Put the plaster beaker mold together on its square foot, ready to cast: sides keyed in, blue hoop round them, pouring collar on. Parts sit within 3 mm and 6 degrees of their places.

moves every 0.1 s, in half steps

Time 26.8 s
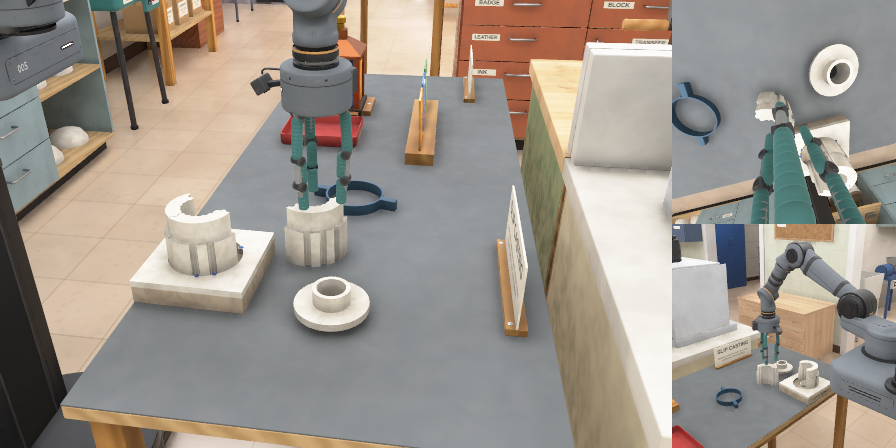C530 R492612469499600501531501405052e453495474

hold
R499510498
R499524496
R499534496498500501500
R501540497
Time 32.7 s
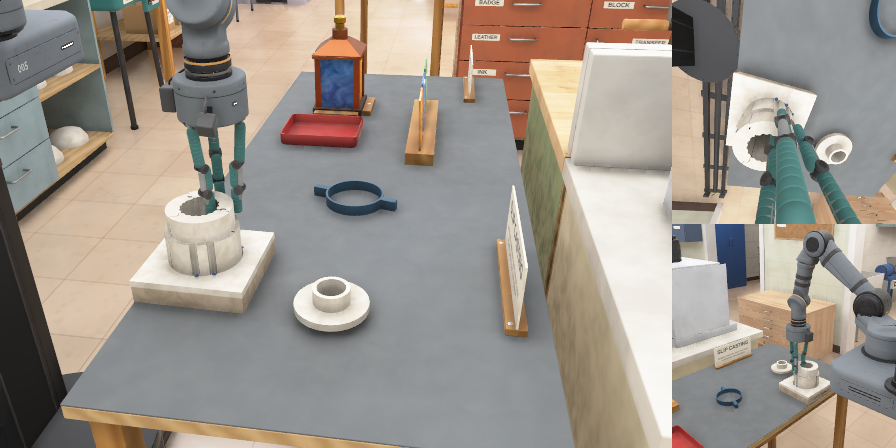C530 R455615468499600501568500573029e436486468

hold
hold
R500502500500500500540
R500500500500500500540
R500486500500500500540
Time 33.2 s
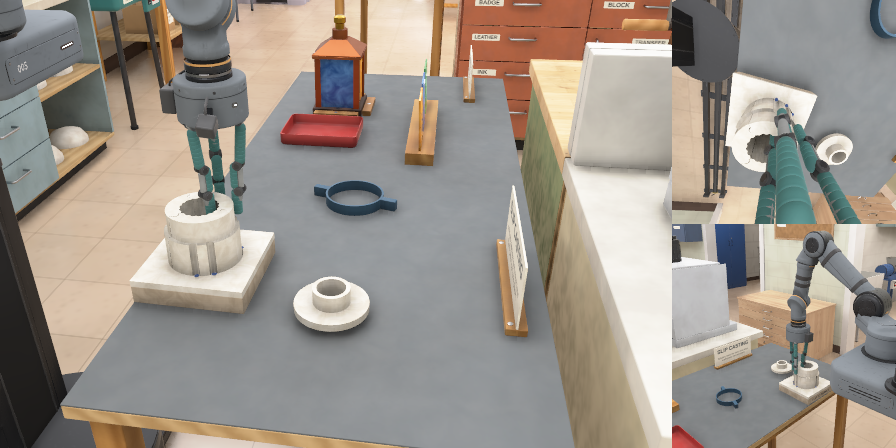C530 R455615468499600501568500573033e437486468

R502470503502500499540
R515452516501498497540
R532446534500494500540
R558468560498490501540
R579500580498486501540
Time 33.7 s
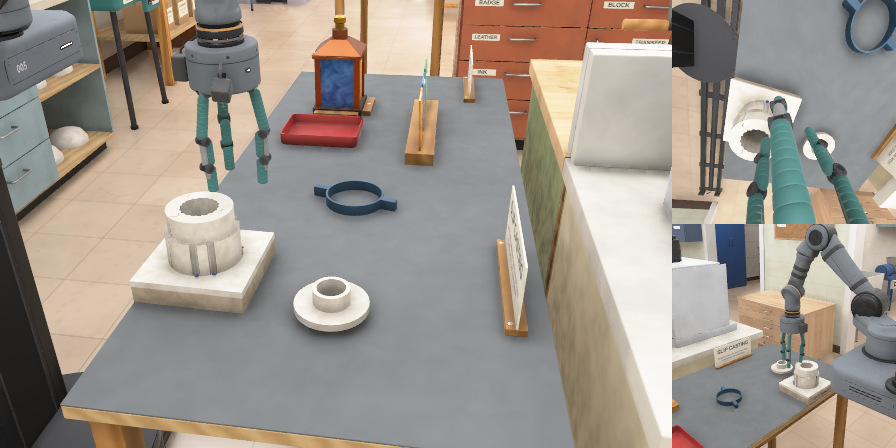C530 R460605473500600501566499575070e434480474

R588520588500486500540
R587526589500486500540
R584526588500484500535
R584528588501486497500
R586530587501486497500
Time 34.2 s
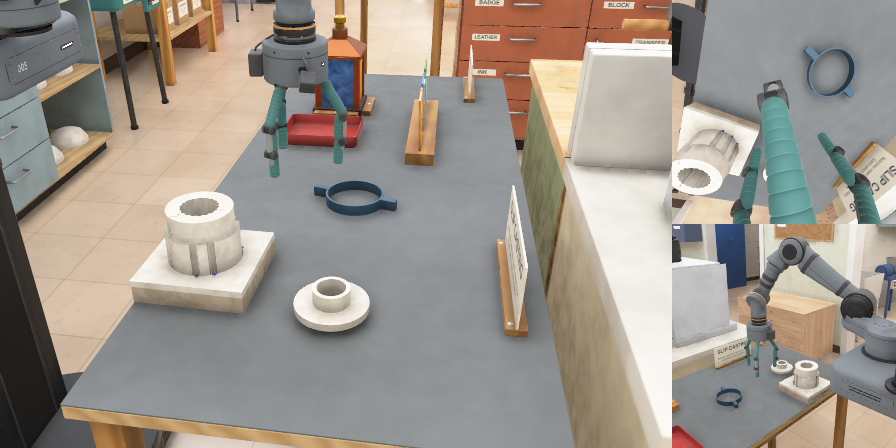C530 R485611499499600500554500584119e450492492

R585534586501486497500
R581544581501486497500
R573558572501488497500
R553568552501492497500
R531570530501494497500
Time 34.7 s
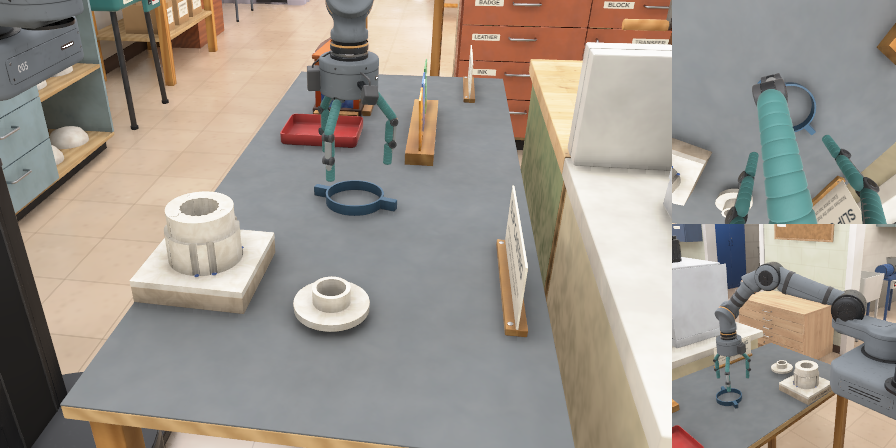C530 R505625519498600500544501590128e462513508

R515554512
R506534501
R502516499
hold
hold
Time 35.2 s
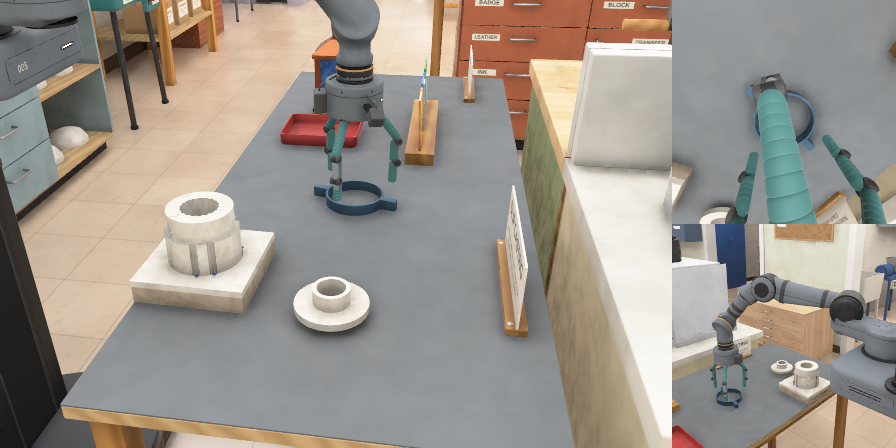C530 R507634521499600500543500590128e464521510

hold
R501514497499500498500
R502530496
R503536498
R502532499
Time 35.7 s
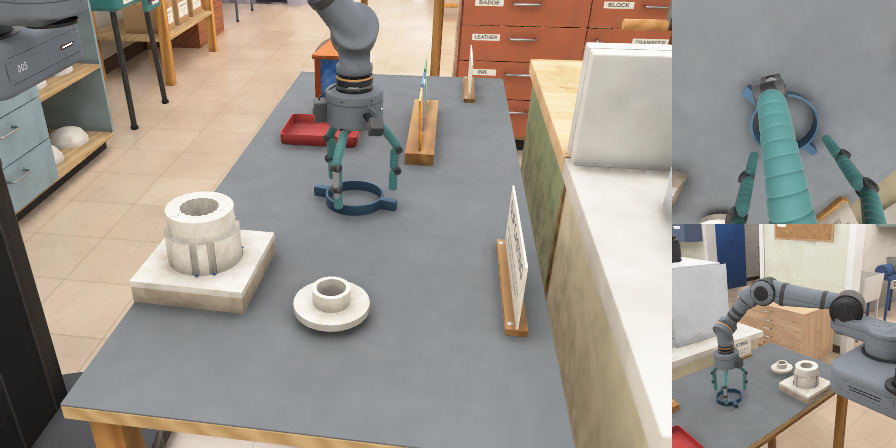C530 R507639521500600500543500590128e465525510

R500518500
hold
hold
R500500500500500500475
hold
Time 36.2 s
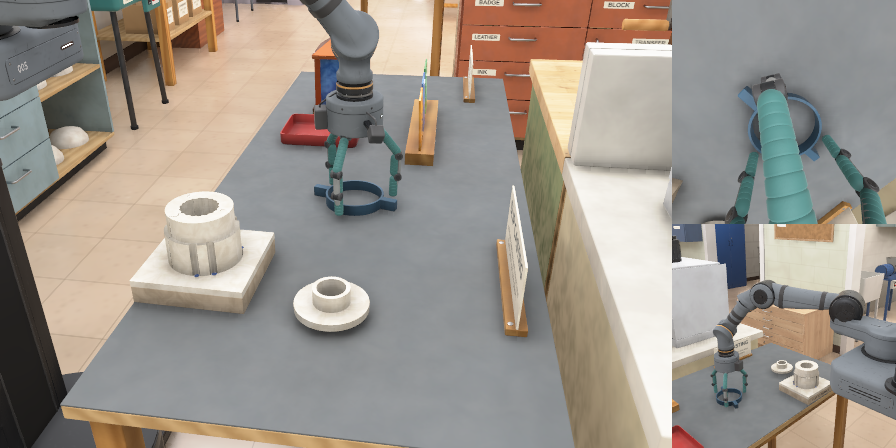C530 R507641521500600500543500590128e465527510

hold
hold
hold
hold
R500498500
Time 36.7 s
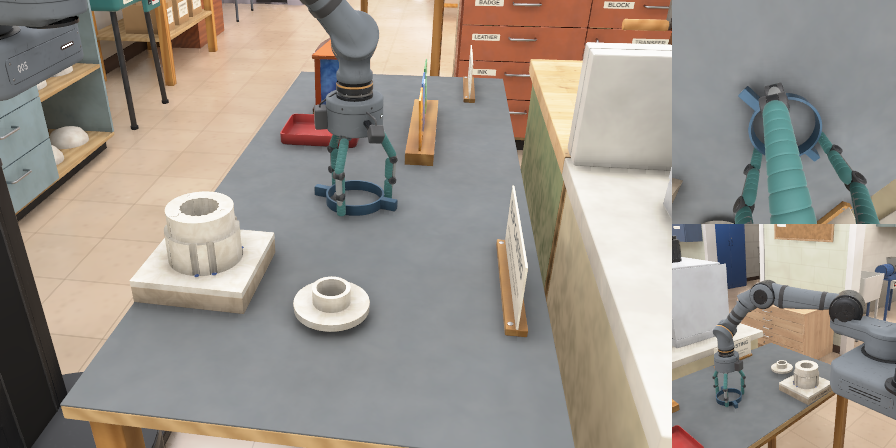C530 R507641521500600500543500590108e465527510

R500488500
R499474498
R494452494500504500500
R488430489500508500500
R473418473498516501500
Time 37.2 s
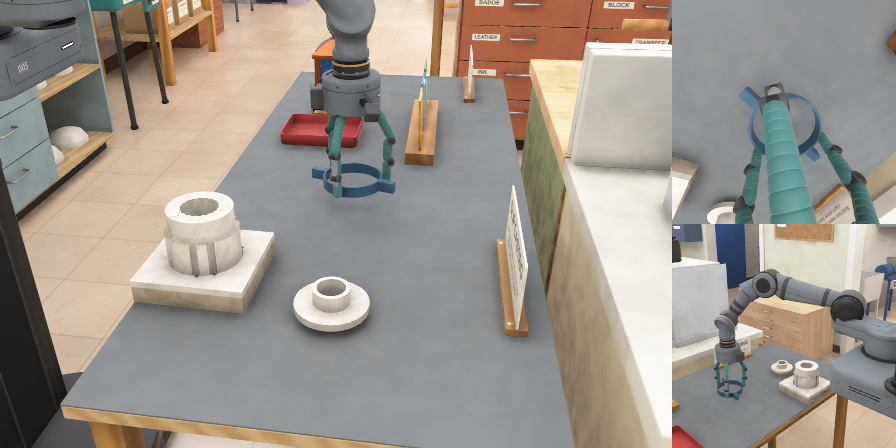C530 R506631519501600500545500589108e463517509

R457416456498526501500
R443428442501536502500
R432444432501542502500
R429460427499546503500
R427470426501548504500
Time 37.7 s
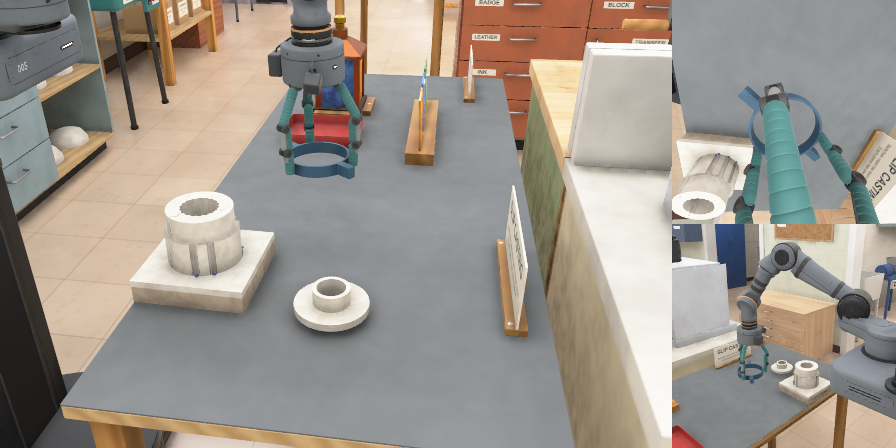C530 R489613501502600499576499565108e452494497

R426472424501548504500e453456440
R426472424499546503500
R425472425501546502500
R425472425501546502500
R427472426499546503500
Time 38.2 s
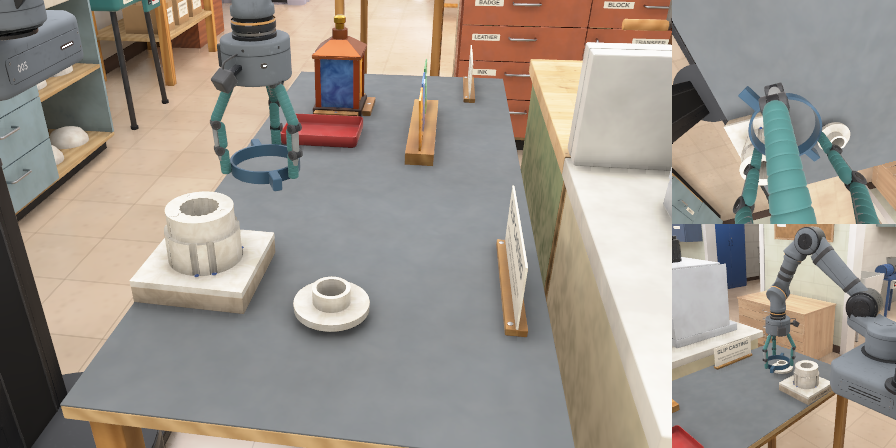C530 R469605481501600500596499526108e439482481

R427474426499548503500
R426478424498548501500
R427486426498544501500
R438502438499538503500
R454518451499530503500
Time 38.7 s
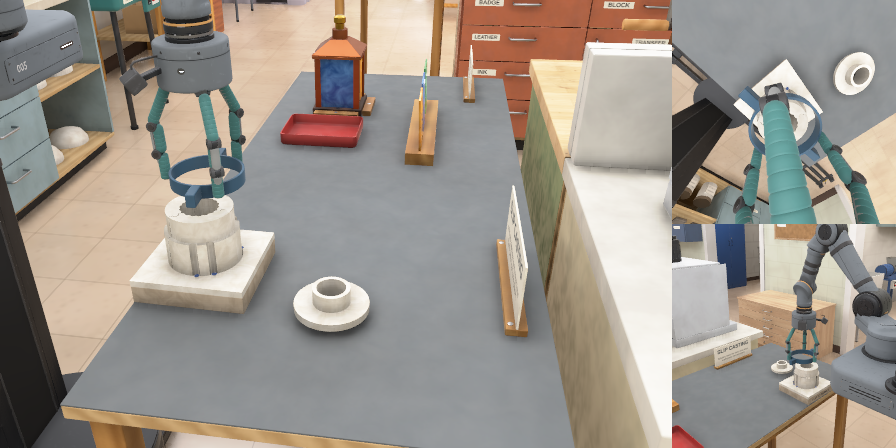C530 R450602462500600499599500485108e426475467

R474524471498518501500
R491524489
R497518499
R501510502
R501504502
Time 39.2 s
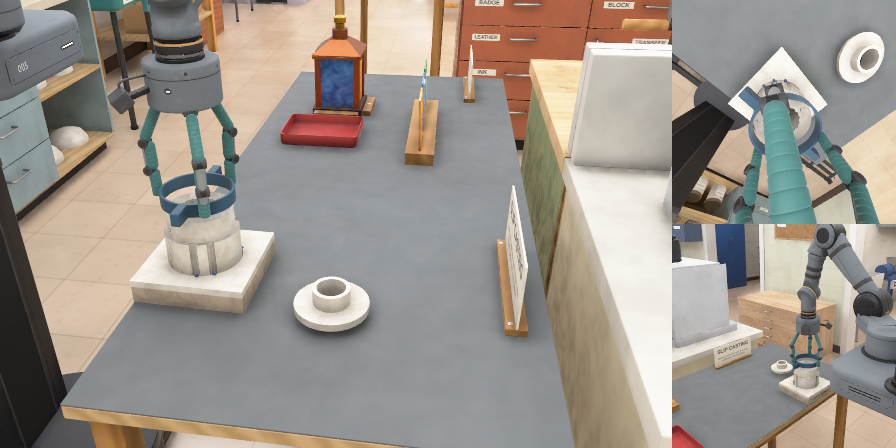C530 R448607460500600499598500480108e428478464

hold
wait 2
R500504500
R498508501502500499500
R499508503
R499508503
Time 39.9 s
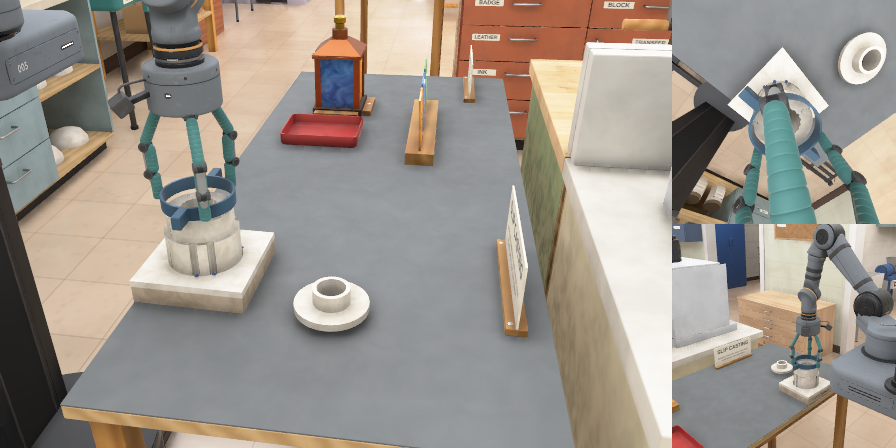C530 R448608460500600499598500481108e429479463

R499510503
R501510502
R500510500
R500510500
R500510500
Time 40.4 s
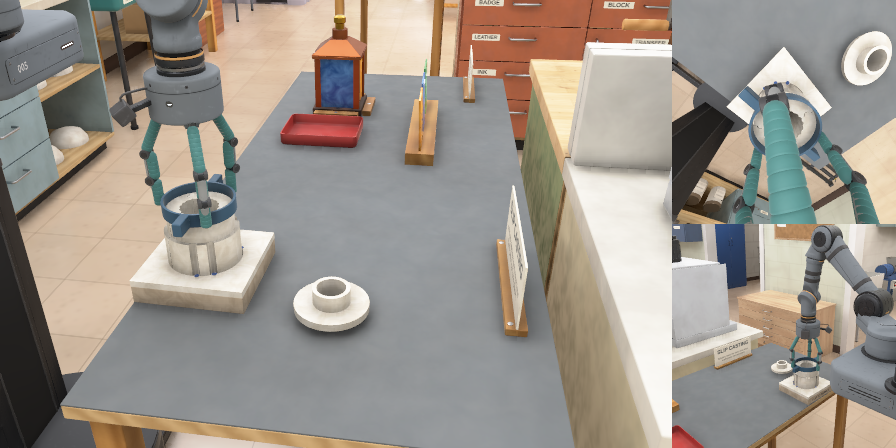C530 R448612460500600499598500481108e431481463

R500510500
R500510500
R500510500
R500510500
R500510500
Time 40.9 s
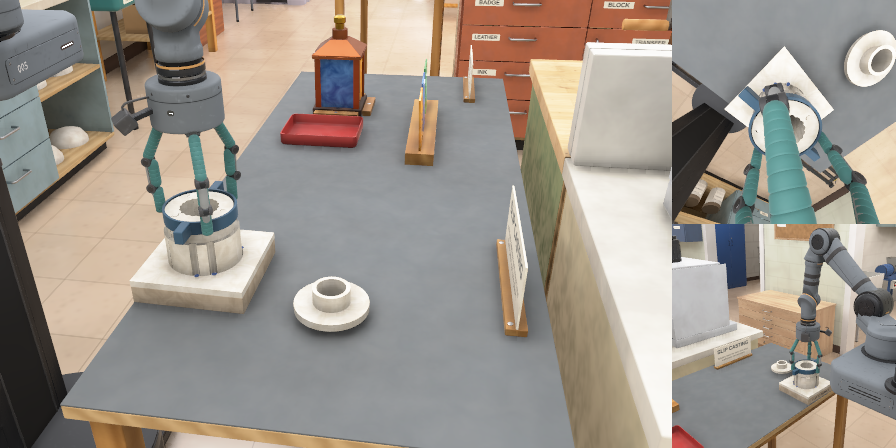C530 R448615460500600499598500481108e433484463

R500510500
R500510500
R500508500
R500508500
R500510500
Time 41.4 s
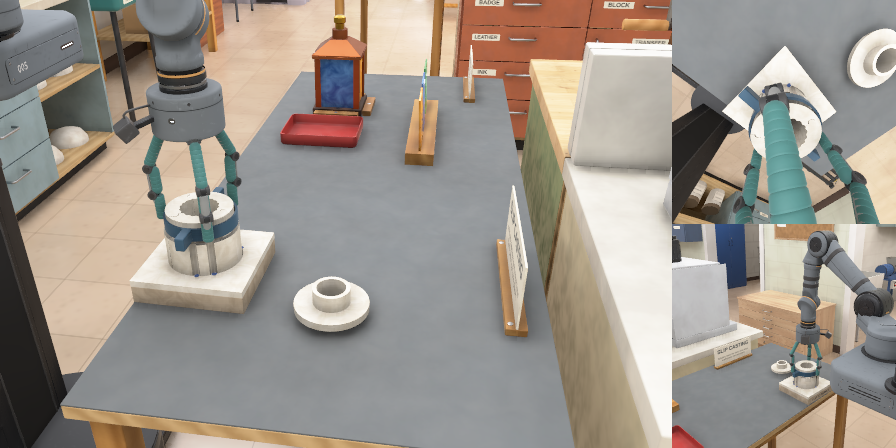C530 R448617460500600500598500481108e435486463

R500508500e498510497
R500504500
hold
hold
R500502500500498500511
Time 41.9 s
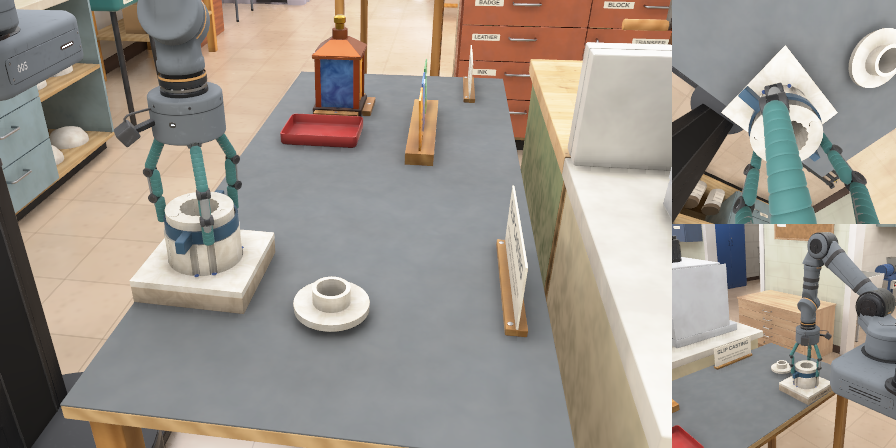C530 R448618460500600499598500481108e435487462

R500498500
R500486500
R501470497
R508448495
R523434487
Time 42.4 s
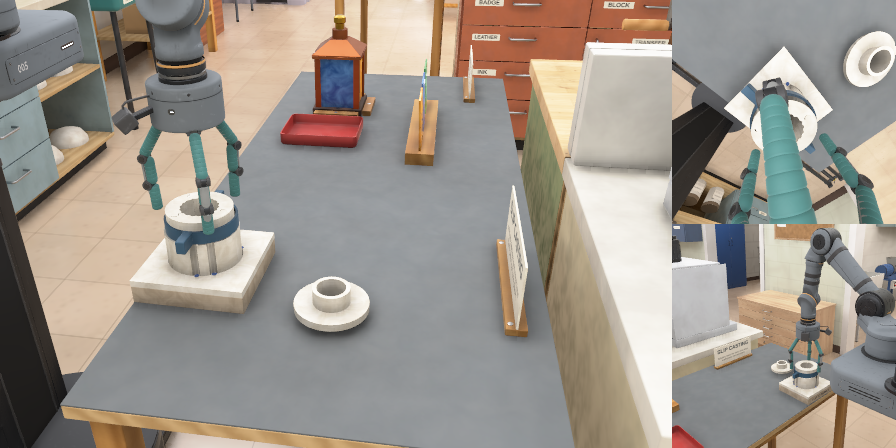C530 R449612460500600499598500481120e431482463

R558448472
R590474455501500502500
R605496446
R609508443
R607514444
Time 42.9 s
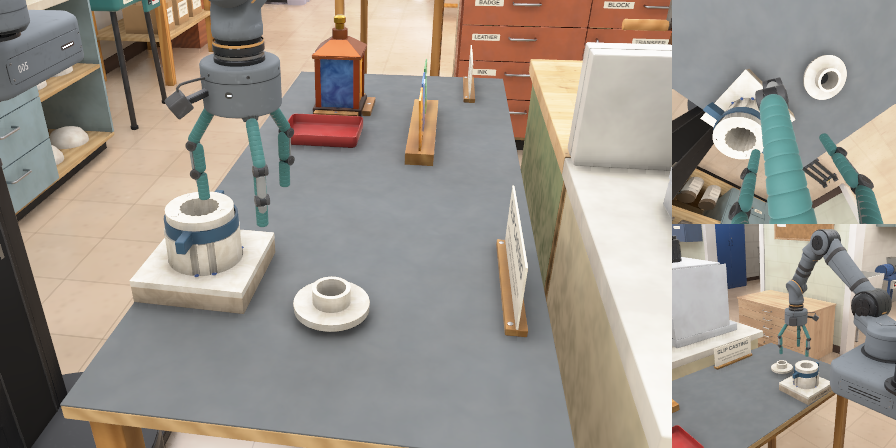C530 R469605450499600500598501481120e436486458

R604522447
R597544451
R586564456499500498500
R557572470
R532570484
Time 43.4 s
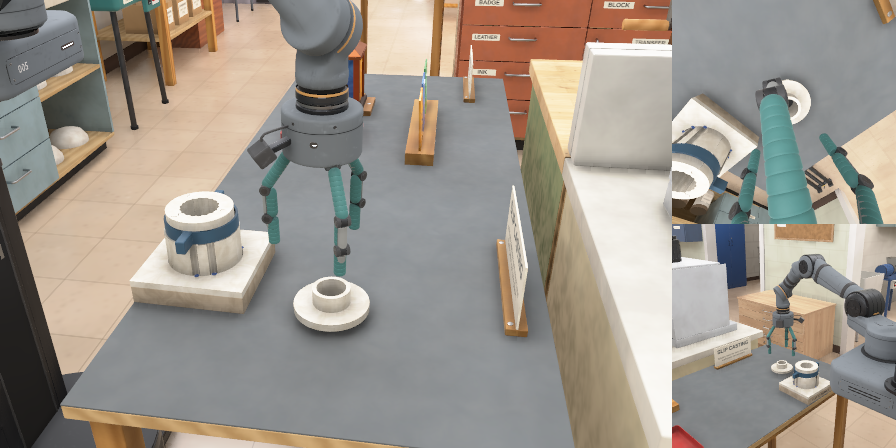C530 R495618436497600501598503481120e451510453

R513552494
R505532497
R502516499
hold
hold
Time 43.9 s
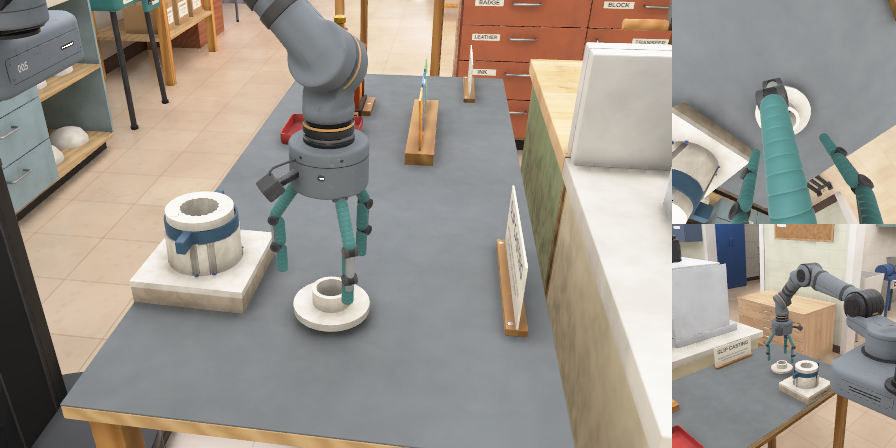C530 R496626435499600500598501481120e453516452

hold
R503516501499502498460
R503530501499502498460
R503536501499500498460
R500532500
